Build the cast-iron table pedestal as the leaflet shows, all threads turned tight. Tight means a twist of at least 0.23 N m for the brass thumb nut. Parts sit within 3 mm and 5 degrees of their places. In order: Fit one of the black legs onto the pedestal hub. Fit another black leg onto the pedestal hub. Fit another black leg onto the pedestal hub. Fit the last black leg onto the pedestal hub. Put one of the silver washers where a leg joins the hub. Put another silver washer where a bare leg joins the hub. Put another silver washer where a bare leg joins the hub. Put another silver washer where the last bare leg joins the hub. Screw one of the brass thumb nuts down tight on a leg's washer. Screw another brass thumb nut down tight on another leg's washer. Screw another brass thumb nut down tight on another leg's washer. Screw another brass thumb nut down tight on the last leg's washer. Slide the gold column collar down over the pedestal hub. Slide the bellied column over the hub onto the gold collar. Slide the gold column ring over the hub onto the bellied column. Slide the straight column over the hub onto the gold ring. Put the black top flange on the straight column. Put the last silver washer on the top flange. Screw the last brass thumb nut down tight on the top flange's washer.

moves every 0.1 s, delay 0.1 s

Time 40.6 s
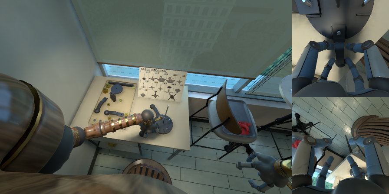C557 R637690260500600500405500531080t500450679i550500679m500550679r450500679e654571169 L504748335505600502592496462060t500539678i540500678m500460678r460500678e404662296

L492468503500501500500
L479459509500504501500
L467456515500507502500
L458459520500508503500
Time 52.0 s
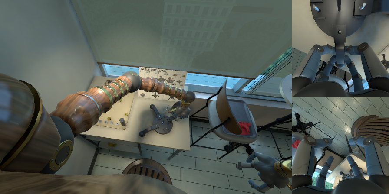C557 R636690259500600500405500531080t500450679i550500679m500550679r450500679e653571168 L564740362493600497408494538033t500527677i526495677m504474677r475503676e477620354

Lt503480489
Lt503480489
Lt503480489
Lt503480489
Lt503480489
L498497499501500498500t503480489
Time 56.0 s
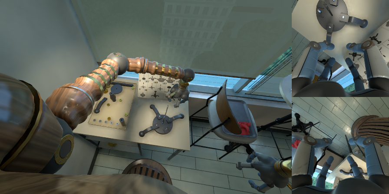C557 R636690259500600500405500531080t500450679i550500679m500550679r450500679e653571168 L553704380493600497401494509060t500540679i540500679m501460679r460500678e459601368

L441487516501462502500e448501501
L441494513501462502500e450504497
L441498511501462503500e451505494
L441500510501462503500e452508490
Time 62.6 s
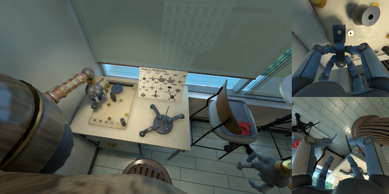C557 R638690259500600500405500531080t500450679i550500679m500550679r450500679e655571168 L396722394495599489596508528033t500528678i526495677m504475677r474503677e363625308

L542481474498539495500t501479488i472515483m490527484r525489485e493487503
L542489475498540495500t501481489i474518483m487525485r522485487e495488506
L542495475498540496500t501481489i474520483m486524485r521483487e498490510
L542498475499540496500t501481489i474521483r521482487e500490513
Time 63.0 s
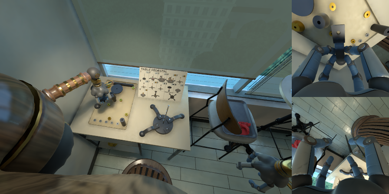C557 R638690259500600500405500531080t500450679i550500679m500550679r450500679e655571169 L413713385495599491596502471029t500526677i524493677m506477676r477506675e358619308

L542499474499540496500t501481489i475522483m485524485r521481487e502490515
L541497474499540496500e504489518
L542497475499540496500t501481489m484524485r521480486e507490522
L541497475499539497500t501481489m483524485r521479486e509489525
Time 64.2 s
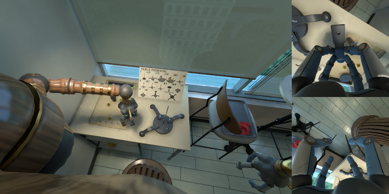C557 R637690259500600500405500531080t500450679i550500679m500550679r450500679e654571169 L469713352495600497446495416029t500526677i524493677m506477677r476505676e375607340

L540498475500539499500t502480489e544493535
L541497475500539499500t502480489e548493533
L541497475500539499500t502480489e552493531
L540498475500539499500t502480489e555493528
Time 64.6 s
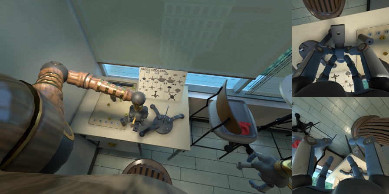C557 R637690259500600500405500531080t500450679i550500679m500550679r450500679e654571168 L487713342495600499408495462029t500526677i524493677m506477677r476506676e394604355

L540499475499540499500t502480489e559493524
L540499475499540500500t502480488e562492521
L540500475500539500500t502480488e565492517
L540502475500539500500t502480488e566493512
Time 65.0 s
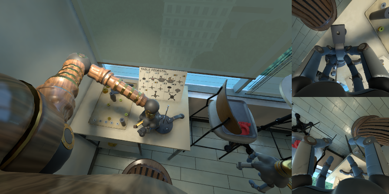C557 R637690259500600500405500531080t500450679i550500679m500550679r450500679e654571168 L505714331495600501403495523029t500526677i524493677m506477677r476506676e420601366

L540503476500539500500t502480488e567493507
L540504475500539500500t502480488e568493502
L540506475500540501500t502480488e567493498
L539507475500540501500t503480488e566493493
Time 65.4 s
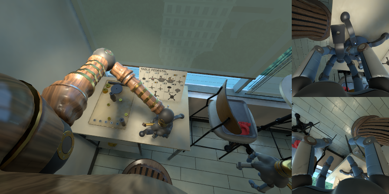C557 R637690259500600500405500531080t500450679i550500679m500550679r450500679e654571168 L523717320496600504433494574029t500526677i524493677m506477677r476505676e450598370

L539508475500539501500t503480489e565493488
L539509476500539501500t503480489e563493484
L538511478499539501500t503480488r522479486e559495480
L534513482499536502500t503480488e551497479
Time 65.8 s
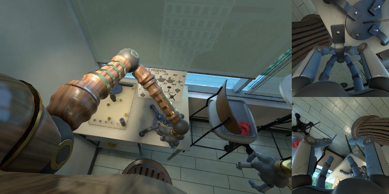C557 R637690259500600500405500531080t500450679i550500679m500550679r450500679e653571169 L541722310496600507489493599029t500526677i524493677m505477677r476506676e479596365

L522518496500529501500t503480488e532501484
L509523511500520500500t503480488e513506491
L497521518500510499500t503480488e492514499
L491515518500503499500t503480488e480519503
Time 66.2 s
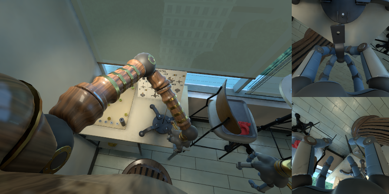C557 R636690260500600500405500531080t500450679i550500679m500550679r450500679e653571169 L551731308496600508533494594029t500526677i523493677m505477677r476506676e494596358

L492506511t503480488e484513503
L497500503t503480488
Lt503480488
Lt503480488
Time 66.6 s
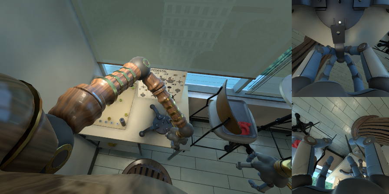C557 R637690259500600500405500531080t500450679i550500679m500550679r450500679e654571168 L550736312497600508536494593029t500526677i523493677m505477677r476506676e489601358

Lt503480488
Lt503480488
L497497500t503480488
L496497500t503480488
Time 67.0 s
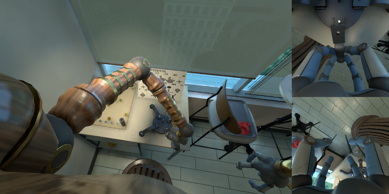C557 R636690259500600500405500531080t500450679i550500679m500550679r450500679e653571169 L550736313496600508536493593029t500526677i523493677m505477677r476506676e488602359

Lt503480488
Lt503480488
Lt503480488
Lt503480488
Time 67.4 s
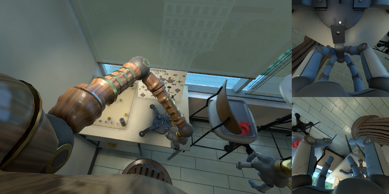C557 R636690259500600500405500531080t500450679i550500679m500550679r450500679e653571168 L550736313497600508535493593029t500526677i523493677m505477677r476506676e488601359

L497498503500501499500t503480488
L493498511500503499500t503480488
L491499516500503498500t503480488
L492500514500502498500t503480488m479525484e485503505
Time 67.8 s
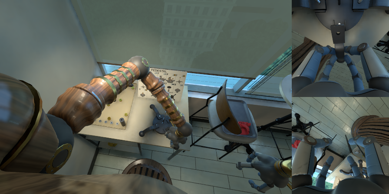C557 R636690259500600500405500531080t500450679i550500679m500550679r450500679e653571169 L549736315497600508537493592029t500526677i523493677m505477677r476506676e486601360

L494501508t503480488e487508502
L497500503t503480488e491510499
L499499499t503480488e495509498
L498499498t503480488
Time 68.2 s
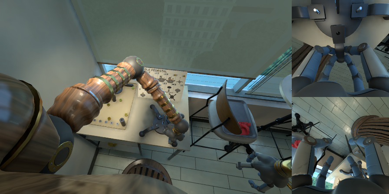C557 R637690259500600500405500531080t500450679i550500679m500550679r450500679e653571168 L547738319499600508539493592029t500526677i523493677m505477677r476506676e481603361

L498499499t503480488
L499499499t503480488
L500499499t503480488
Lt503480488
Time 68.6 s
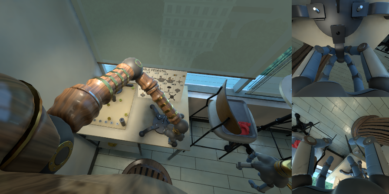C557 R636690259500600500405500531080t500450679i550500679m500550679r450500679e653571169 L547738319499600509539493592029t500526677i523493677m505477677r476506676e479605361

L500498500t503480488
Lt503480488
L498498500t503480488
L497499500t503480488
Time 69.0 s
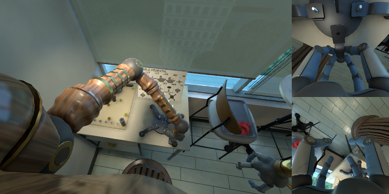C557 R636690259500600500405500531080t500450679i550500679m500550679r450500679e653571169 L547739319499600509539492592029t500526677i523493677m505477677r476506676e480605361

L497499499t503480488
Lt503480488
L498499498t503480488
L499501499t503480488
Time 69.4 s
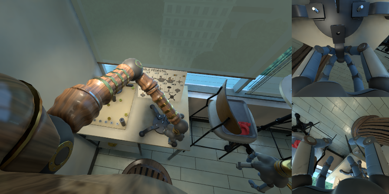C557 R636690259500600500405500531080t500450679i550500679m500550679r450500679e653571169 L547739319499600509539492592029t500526677i523493677m505477677r476506676e479605361

Lt503480488
L499498499t503480488
Lt503480488
Lt503480488
Lt503480488
